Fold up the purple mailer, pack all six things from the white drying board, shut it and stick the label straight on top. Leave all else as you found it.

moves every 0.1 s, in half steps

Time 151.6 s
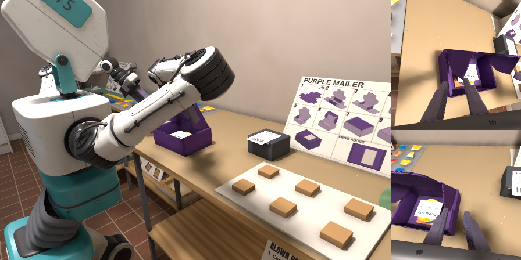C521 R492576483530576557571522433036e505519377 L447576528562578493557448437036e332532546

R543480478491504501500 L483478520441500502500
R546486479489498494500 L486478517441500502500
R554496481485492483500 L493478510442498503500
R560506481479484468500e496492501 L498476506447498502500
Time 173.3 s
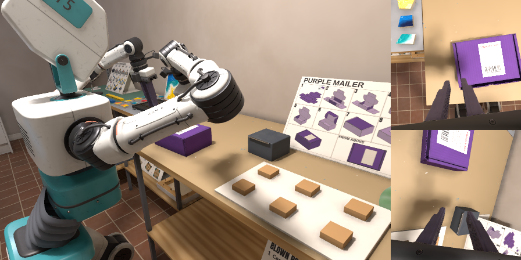C521 R511567466541582540559442557050e508529371 L447571527517597515569499428026e372530549

L461480536505500497500e445486502
L488494511
hold
hold
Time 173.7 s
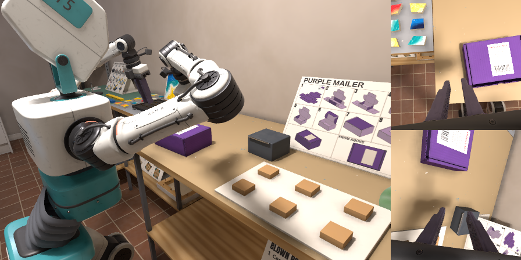C521 R511567466541582540559442557050e508529371 L442568532519597517569499428026e365528549

L500500500
hold
hold
hold
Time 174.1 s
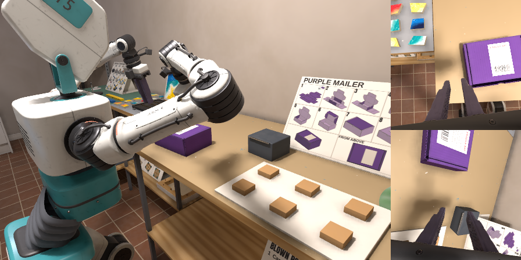C521 R511567466541582540559442557050e508529371 L442568532518597517569500428026e365528549

hold
hold
hold
hold
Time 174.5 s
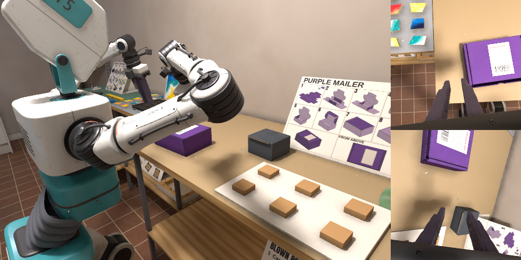C521 R511567466541582540559442557050e508529371 L442568532518597517569500428026e365528549

done
